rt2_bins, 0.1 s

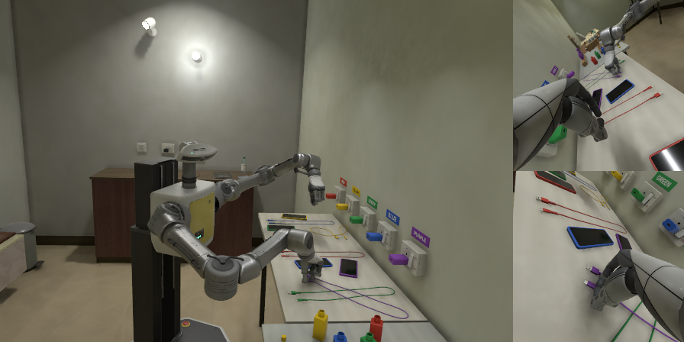R 613 -25 3, -2 -2 -100, 36 93 -3, 0, tips 19 44 120, 20 59 121, 7 49 68, -11 47 60. L 544 370 202, 5 -8 -100, -49 87 -9, 0, tips 18 -41 122, 19 -61 124, 7 -47 81, -11 -44 71. Base. Camera 830 -1291 690, -33 92 -19, 94 35 4

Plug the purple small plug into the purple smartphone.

0 128 128 131 128 128 128 255 128 128 128 128 128 128 128 128 128 128 128 128 128 128 128 128 128 128 255 128 128 128 128 128 128 128 128 128 128 128 128 128 128 128
